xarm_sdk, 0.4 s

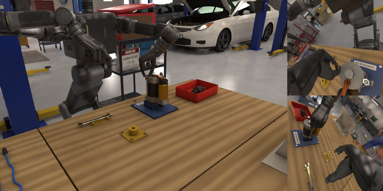R 403 -247 1082, 0 0 -100, 87 50 0, 92, tips 15 -7 124, 24 100 125, 6 100 125, -10 40 66, -22 39 59. L 457 1 1000, -1 -2 -100, 76 65 -2, 3, tips 17 -34 124, 16 -59 126, 6 -45 63, -10 -43 56, -22 -42 51. Base. Camera 1146 -741 1312, -64 66 -39, 72 69 -2
right.set_servo_cartesian([402.9, -247.0, 1081.5, 179.9, -0.1, 120.1])
right.set_gripper_position(815)
right.move_thumb(15.4, -7.1, 124.4)
right.move_index(23.8, 100.0, 125.4)
right.move_middle(6.4, 100.0, 125.3)
right.move_ring(-10.1, 40.1, 65.7)
right.move_little(-21.7, 38.7, 59.5)
left.set_servo_cartesian([456.8, 0.6, 1000.3, -178.7, 0.3, 130.8])
left.set_gripper_position(29)
left.move_thumb(16.6, -33.8, 123.9)
left.move_index(15.9, -59.2, 126.2)
left.move_middle(6.4, -45.1, 62.7)
left.move_ring(-10.5, -42.8, 55.7)
left.move_little(-21.9, -41.9, 51.2)
base.move(0.0, 0.0, 0.0)

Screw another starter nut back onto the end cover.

right.set_servo_cartesian([403.0, -246.4, 1081.7, 179.9, -0.1, 120.1])
right.move_thumb(15.5, -7.4, 124.5)
right.move_index(23.7, 100.0, 125.4)
right.move_middle(6.3, 100.2, 125.3)
right.move_ring(-10.2, 40.3, 65.4)
right.move_little(-21.5, 38.7, 59.5)
left.set_servo_cartesian([457.3, 0.5, 998.9, -178.8, -0.2, 157.9])
left.set_gripper_position(95)
left.move_thumb(16.0, -28.1, 123.9)
left.move_index(14.5, -65.3, 125.3)
left.move_middle(6.4, -45.6, 65.2)
left.move_ring(-10.5, -42.3, 57.2)
left.move_little(-21.7, -41.9, 52.8)
base.move(-0.1, 0.0, 0.0)
